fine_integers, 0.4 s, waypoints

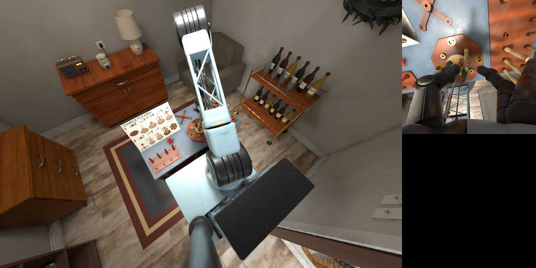R 619 -273 220, -1 -4 -100, -22 -97 4, 36, tips 0 -31 176, 30 123 159, 0 29 178, -30 123 158. Camera -6 166 1150, 40 -28 -87, -57 -82 0
61921,-27261,22038,30810,-3453,-93,3627,0,-3086,17583,3034,12291,15863,0,2871,17816,-3034,12318,15778

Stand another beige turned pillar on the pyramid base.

61080,-36021,24784,30885,-3472,-35,3968,0,-3239,17575,3034,12648,15601,0,2979,17813,-3034,12391,15708
